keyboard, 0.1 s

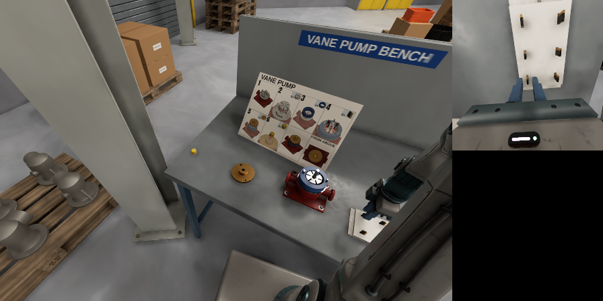R 473 614 283, -1 100 -1, -48 -1 -88, 20. Base. Camera 1516, 0 74 68, 100 0 0

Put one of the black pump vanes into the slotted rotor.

> f1
